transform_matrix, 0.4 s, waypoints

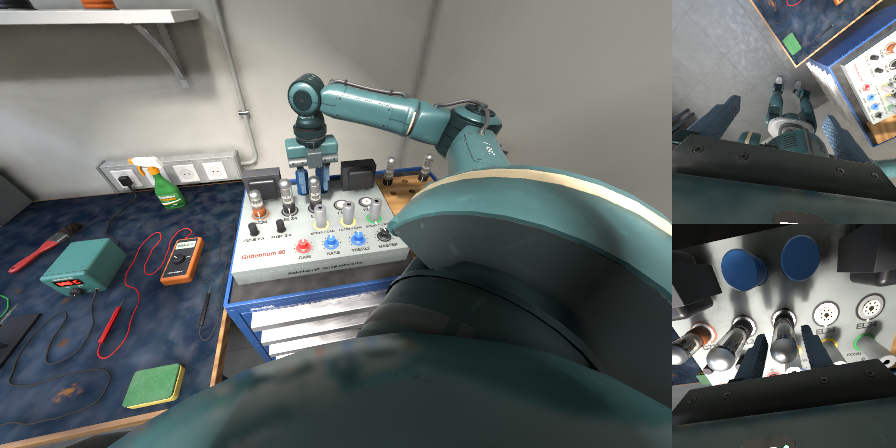R 433 -388 129, 0 0 -100, -58 -82 0, 46. L 360 142 490, 0 0 -100, 0 -100 0, 110. Base. Head -49 44. Camera 83 -62 460, 46 -54 -70, -76 -65 0
right matrix: 0.816 -0.578 0.005 0.433 -0.578 -0.816 -0.002 -0.388 0.005 -0.001 -1.000 0.129; gripper: 0.046
left matrix: 1.000 0.002 0.001 0.360 0.002 -1.000 0.000 0.142 0.001 0.000 -1.000 0.490; gripper: 0.110
base: 0.000 0.000 0.000
head: -0.863 0.775

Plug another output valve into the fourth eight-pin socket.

right matrix: 0.811 -0.585 0.006 0.431 -0.585 -0.811 -0.002 -0.395 0.006 -0.002 -1.000 0.182
left matrix: 1.000 0.002 0.001 0.360 0.002 -1.000 -0.001 0.142 0.001 0.001 -1.000 0.490
head: -0.860 0.774
